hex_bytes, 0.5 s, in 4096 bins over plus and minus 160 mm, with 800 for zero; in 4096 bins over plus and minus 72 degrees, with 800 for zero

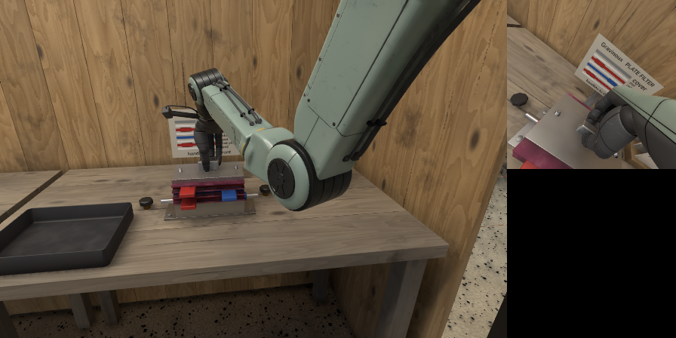R -140 292 771, 0 100 0, -13 0 99, 12, tips 20 38 147, 28 69 149, 5 70 150, -16 70 145. Base. Camera 1261, 0 37 93, 100 0 0

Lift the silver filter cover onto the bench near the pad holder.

7FF7FE69E800800800FFF800800800800800800800800800800800800800800800
